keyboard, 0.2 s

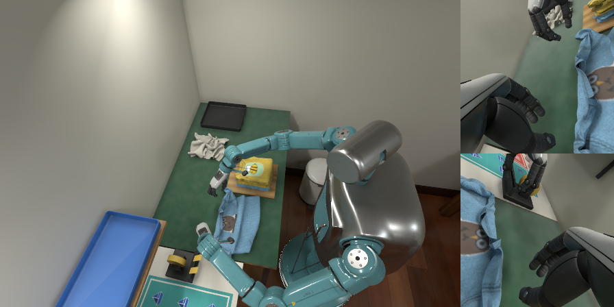R -112 1097 628, -3 100 -2, -80 -4 -60, 28, tips 15 25 124, 21 68 125, 4 68 126. L -160 1095 401, -2 100 4, 48 4 -88, 28, tips 15 -25 125, 21 -68 125, 4 -68 125. Base. Camera 1195, -4 78 62, 100 5 0

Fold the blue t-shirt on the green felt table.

R> a3 r2 s3 q2 L> a2 r3 w3 q1
